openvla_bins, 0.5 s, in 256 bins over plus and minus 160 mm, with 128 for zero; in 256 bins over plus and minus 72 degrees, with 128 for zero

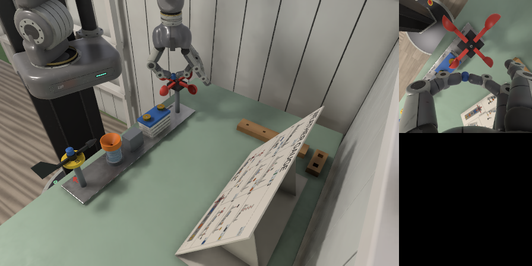R -83 -179 880, -3 74 67, 100 -4 8, 12, tips 0 -20 157, 30 95 176, 0 16 159, -30 106 172. Base. Camera 665, 4 -74 -68

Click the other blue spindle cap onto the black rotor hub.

131 113 175 128 129 128 0 128 128 128 128 128 128 128 128 128 128 128 128 128 128 128
